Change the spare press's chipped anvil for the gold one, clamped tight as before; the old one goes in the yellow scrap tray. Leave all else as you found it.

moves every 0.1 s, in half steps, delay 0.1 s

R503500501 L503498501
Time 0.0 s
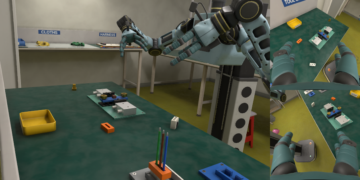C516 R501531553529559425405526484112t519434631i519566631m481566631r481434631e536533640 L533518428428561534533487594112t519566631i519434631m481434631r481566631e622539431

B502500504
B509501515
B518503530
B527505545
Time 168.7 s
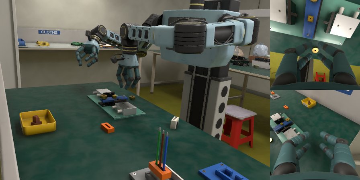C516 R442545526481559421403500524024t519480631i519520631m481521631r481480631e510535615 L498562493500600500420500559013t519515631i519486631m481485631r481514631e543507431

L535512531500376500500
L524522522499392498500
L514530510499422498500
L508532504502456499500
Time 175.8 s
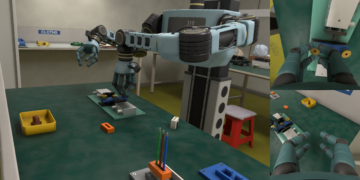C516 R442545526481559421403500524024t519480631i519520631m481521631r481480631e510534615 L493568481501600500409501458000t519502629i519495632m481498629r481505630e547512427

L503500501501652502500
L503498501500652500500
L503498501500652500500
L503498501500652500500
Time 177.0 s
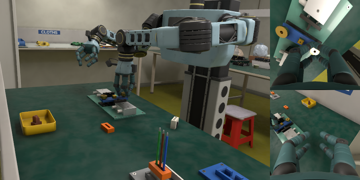C516 R442545526481559421403500524024t519480631i519520631m481521631r481480631e510535615 L493568482500600500572500570000t519500628i519493632m481498629r481506630e546505426

L502498499500652500500
L500498500500652500500r500478487
L500498500500652500500
L501498502500652500500
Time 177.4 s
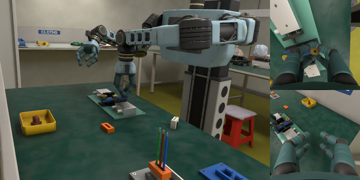C516 R442545526481559421403500524024t519480631i519520631m481521631r481480631e510534615 L493568481500600500600500499000t519500628i519493632m481498629r481507631e546504426

L503500501500644500500
L503500501500604500500
hold
hold
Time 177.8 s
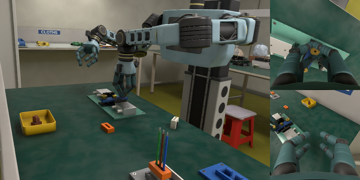C516 R442545526481559421403500524024t519480631i519520631m481521631r481480631e510535615 L493568481500600500578500437000t519500628i519491633m481499629r481507631e546503426

L503498501
hold
hold
L503498501500490500500t499491495i500526485m500516490r500478488
L503498501500472500500t499499499i500515491m500505496r500489494
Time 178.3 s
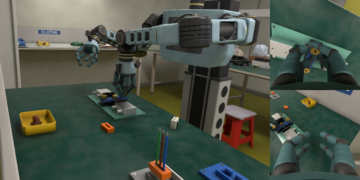C516 R442545526481559421403500524024t519480631i519520631m481521631r481480631e510535615 L493568482500600500578500437000t519500628i519491633m481499629r481507631e546503426

L502498499500430500500t499509502i500502497m500493501r500500499
L504500499500390500500t499511503i500497498m500489502r500505500
L504498499500364500500m500489503r500507501
L504500501500354500500t500506502i500497500m500491502r500507501e502514499
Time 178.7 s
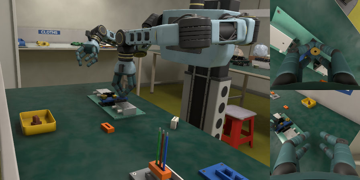C516 R442545526481559421403500524024t519480631i519520631m481521631r481480631e510535615 L493568482500600500599500485004t518510631i519490631m481491630r481510631e546504426

L502500499500350500500t500503500m500496501
L502500499500348500500t500501500m500499500r500501500
L502498499500348500500r500499500
L504498501500348500500
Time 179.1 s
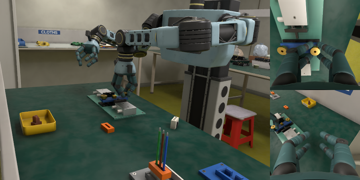C516 R442545526481559421403500524024t519480631i519520631m481521631r481480631e510535615 L493568482501600500566499575008t518513631i519489631m481487631r481513631e546506426

L503498501498350501500
L502500499498350501500
L502500499498350501500
L502500499499348503500
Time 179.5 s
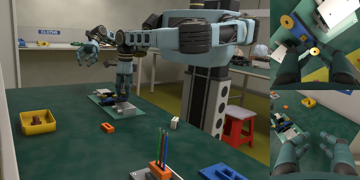C516 R442545526481559421403500524024t519480631i519520631m481521631r481480631e510535615 L493568482501600500494500600008t518512631i519489631m481487631r481512631e546507426

L504498499498348501500
L504498501500348500500
L503498501500350500500
L502500499500350500500
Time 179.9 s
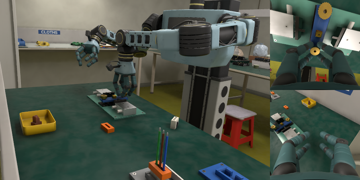C516 R442545526481559421403500524024t519480631i519520631m481521631r481480631e510535615 L493568482500600500418500558008t518512631i519489631m481487631r481512631e546509426

L502500499498350501500e501520504
L502500499498348501500
L504500501500348500500
L502498499500348500500
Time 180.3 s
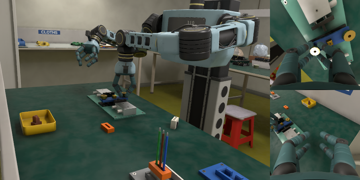C516 R442545526481559421403500524024t519480631i519520631m481521631r481480631e510535615 L493568482500600500404500473008t518512631i519489631m481487631r481512631e547512427

L504500499500348500500
L502498499500350500500
L503500501500350500500
L503500501500350500500
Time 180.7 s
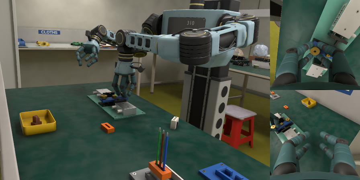C516 R442545526481559421403500524024t519480631i519520631m481521631r481480631e510535615 L493568481500600500460500408008t518512631i519489631m481487631r481512631e547515427

L503500501498348501500
L502498499500356500500
L504498499500398500500
L502498499500446500500
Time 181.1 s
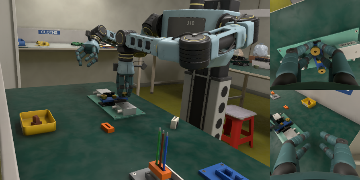C516 R442545526481559421403500524024t519480631i519520631m481521631r481480631e510535615 L493568482500600500540500408008t518512631i519489631m481487631r481512631e548518427

hold
hold
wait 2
Lt500494500i500505500m500505500r500495500
hold
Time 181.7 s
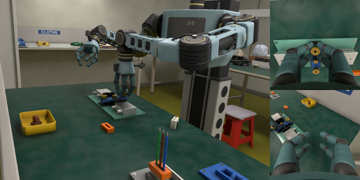C516 R442545526481559421403500524024t519480631i519520631m481521631r481480631e510535615 L493568482500600500547500412007t518512631i519489631m481488631r481512631e548518428

Lt500494500i500506500m500505500r500495500
Lt500500499i500504500m500505500r500495500
Lt500494497i500507497m500507497r500493497
Lt500490496i500512494m500512494r500488494
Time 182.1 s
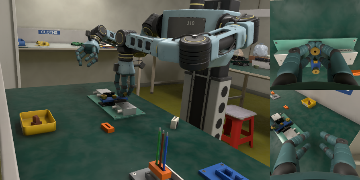C516 R442545526481559421403500524024t519480631i519520631m481521631r481480631e510535615 L493568482500600500547500412000t518507631i519494631m481493631r481507631e548518428

Lt500486494i500517490m500517490r500483490
Lm500516491r500484491
L504498499500504500500
L504498499500514500500m500515492
L504498499500544500500
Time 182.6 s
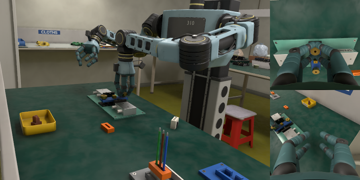C516 R442545526481559421403500524024t519480631i519520631m481521631r481480631e510535615 L493568481500600500546500411000t519505631i519494631m481495630r481506630e548518428

L502498499500588500500t500489495i500517491
L502498499501624502500
L503498501501644502500t500489494i500518490m500516491r500483491
L502498499500650500500t500487494i500520489m500518490r500481490
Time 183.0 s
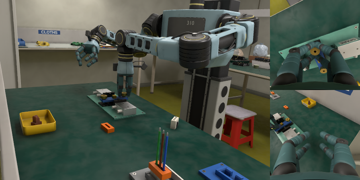C516 R442545526481559421403500524024t519480631i519520631m481521631r481480631e510535615 L493568481500600500485500401000t519505631i519494631m481495630r481506630e547515427

L502500499500652500500t500486492i500522487m500521488r500479488
L502498499500652500500t500485492i500523486r500478487
L502498499500652500500m500521487
L502498499500650500500
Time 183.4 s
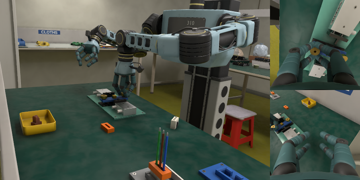C516 R442545526481559421403500524024t519480631i519520631m481521631r481480631e510535615 L493568481500600500420500441000t519505630i519494631m481495630r481505630e547512427

L502498499500650500500
L502498499500652500500
L502498499502652499500
L504498499502652499500
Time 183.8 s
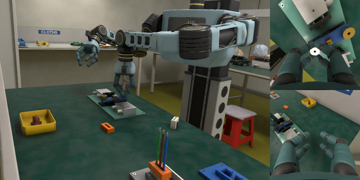C516 R442545526481559421403500524024t519480631i519520631m481521631r481480631e510535615 L493568481500600500407500536000t519505630i519494631m481495630r481505630e546510426

L502498499502652499500
L502498499501652502500
L503498501501652502500
L502498499501652502500
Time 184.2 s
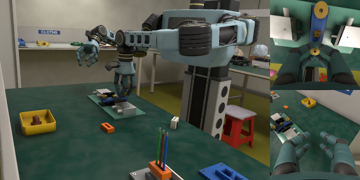C516 R442545526481559421403500524024t519480631i519520631m481521631r481480631e510535615 L493569481500600500469500595000t519505630i519494631m481495630r481505630e546507426

L502498499500652500500
L502498499500652500500
L503498501500652500500
L503498501502652499500
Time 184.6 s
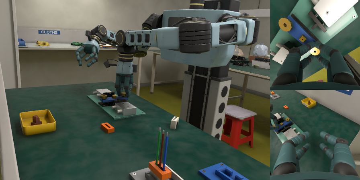C516 R442545526481559421403500524024t519480631i519520631m481521631r481480631e510535615 L493569481500600500546500589000t519505630i519494631m481495630r481505630e546506426

L502498499502652499500
L502498499500652500500
L502498499500652500500
L503498501500652500500
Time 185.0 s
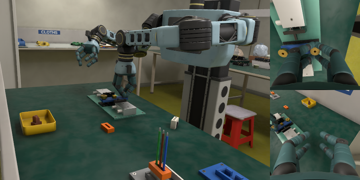C516 R442545526481559421403500524024t519480631i519520631m481521631r481480631e510535615 L493569481500600500598500520000t519505630i519494631m481495630r481505630e546504426

L503498501500650500500
L503498501500624500500
L502498499500578500500
hold
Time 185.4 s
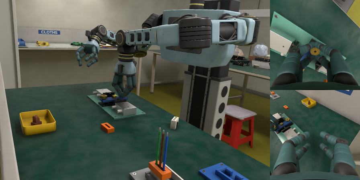C516 R442545526481559421403500524024t519480631i519520631m481521631r481480631e510535615 L493569481500600500582500443000t519505630i519494631m481495630r481505630e546504426

Lt499488494i500520489m500518490r500481490
Lt499490495i500517491m500515492r500485492
hold
L504498499500498500500t500490495
L504498499500488500500t500494497i500511494m500510495r500489495
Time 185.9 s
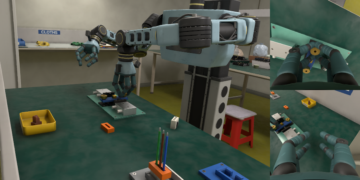C516 R442545526481559421403500524024t519480631i519520631m481521631r481480631e510535615 L493569481500600500577500436000t519505630i519494631m481495630r481506631e546504426

L502498499500470500500t500501499i500502498m500501499r500499498
L503498501500432500500t500506500i500495500m500494500r500506500
L503498501500392500500t500506501i500494501m500494501
L504498499500364500500i500495501r500505501
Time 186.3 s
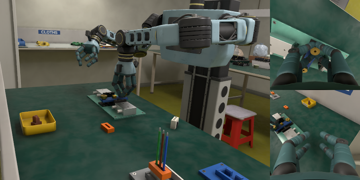C516 R442545526481559421403500524024t519480631i519520631m481521631r481480631e510535615 L493568482500600500590500456001t519509630i519492630m481492630r481508630e546504426

L504500499500352500500
L502500499500350500500
L503500501498350501500e501516502
L503498501498350501500
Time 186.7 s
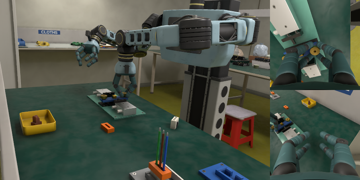C516 R442545526481559421403500524024t519480631i519520631m481521631r481480631e510535615 L493569481501600500592499540007t519512631i519488631m481488631r481512631e546505426

L502498499498348501500
L502498499501348502500
L502498499499348503500
L504500499498348501500
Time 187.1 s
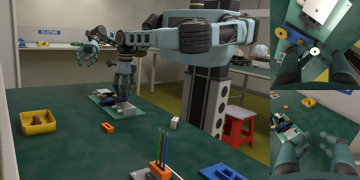C516 R442545526481559421403500524024t519480631i519520631m481521631r481480631e510534615 L493568481500600500516500599007t519512631i519488631m481488631r481512631e546507426

L504500501500350500500
L504500501500350500500
L503498501500350500500
L502498499500348500500
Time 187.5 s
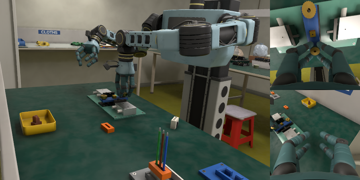C516 R442545526481559421403500524024t519480631i519520631m481521631r481480631e510534615 L494569482500600500442500582007t519512631i519488631m481488631r481512631e546509426

L502498499500348500500
L502500499498348501500
L502500499498350501500
L503500501500350500500
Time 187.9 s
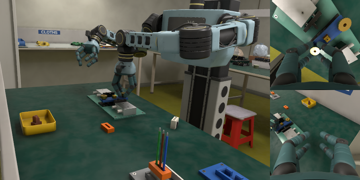C516 R442545526481559421403500524024t519480631i519520631m481521631r481480631e510534615 L493568481500600500400500506007t519512631i519488631m481488631r481512631e547511426

L503498501500348500500
L504498501500348500500
L504498499500348500500
L502500499500350500500
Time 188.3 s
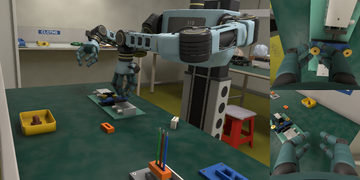C516 R442545526481559421403500524024t519480631i519520631m481521631r481480631e510534615 L493568482500600500441500419007t519512631i519488631m481488631r481512631e547513427

L502500499500350500500
L502500499500350500500
L502498499500356500500
L503498501500398500500
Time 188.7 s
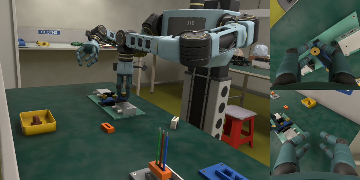C516 R442545526481559421403500524024t519480631i519520631m481521631r481480631e510534615 L493568481500600500515500401007t519512631i519488631m481488631r481512631e548516427

L502500499500446500500
L502500499
hold
hold
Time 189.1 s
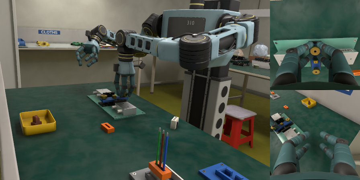C516 R442545526481559421403500524024t519480631i519520631m481521631r481480631e510534615 L493568481500600500547500412007t519512631i519488631m481488631r481512631e548517427

L504498501500500500500
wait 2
Lt500494500i500506500m500505500r500495500
L502500499
Lt500494500i500506500m500506500r500495500
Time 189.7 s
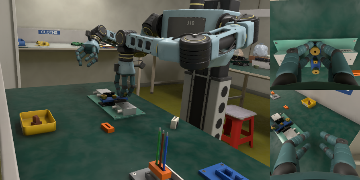C516 R442545526481559421403500524024t519480631i519520631m481521631r481480631e510534615 L493568482500600500547500412000t519508632i519492631m481491631r481510631e548517427

Lt500498499i500502499m500501499
L502498499500506500500t500494497i500509496m500509496r500492496
L503498501500514500500t500489495i500516492m500515493r500485493
L503498501500544500500t500487494i500519490m500518491r500482491
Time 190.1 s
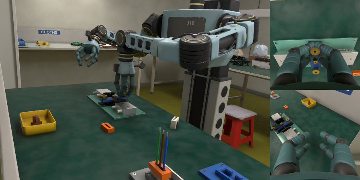C516 R442545526481559421403500524024t519480631i519520631m481521631r481480631e510534615 L493568481500600500544500410000t519505631i519494631m481494631r481506631e548517427

L504498501500586500500r500484492
L504498499500624500500i500518491
L504498499500644500500i500519490m500517491r500483491
L503498501500650500500t499487493i500521488m500519489r500481489
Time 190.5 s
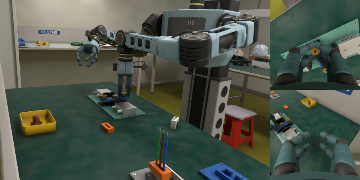C516 R442546526481559421403500524024t519480631i519520631m481521631r481480631e510534615 L493569482500600500474500403000t519504631i519494631m481495630r481506631e547515427

L502498499501652502500t499485492i500523487m500521488r500479488
L504498499502652499500i500524486m500522487r500478487
L502498499502652499500t500485492
L502498499500652500500
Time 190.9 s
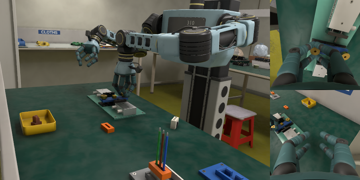C516 R442545526481559421403500524024t519480631i519520631m481521631r481480631e510534615 L493569481501600500414501450000t519504631i519494631m481495630r481506630e547512426

L503498501501652502500
L503498501501652502500
L502498499501650502500
L502498499500650500500
